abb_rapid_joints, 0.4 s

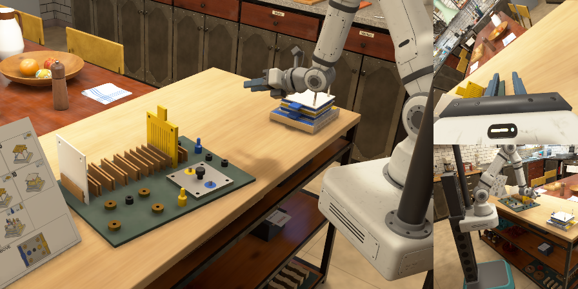R joints -10 34 135 -27 -57 39, 592 178 194, 77 52 -38, 30 -81 -51, 28. Torso joints 550. Base. Camera -692 854 775, 80 -36 -48, -38 -92 5
MoveAbsJ [-9.8,33.5,134.6,-26.7,-57.2,38.9], vmax, fine, tool0;
g_MoveTo 28.0;
Set_torso [549.7];
Set_base [0.0,0.0,0.0];

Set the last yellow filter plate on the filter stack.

MoveAbsJ [-30.0,30.7,136.4,3.8,-51.2,18.0], vmax, fine, tool0;
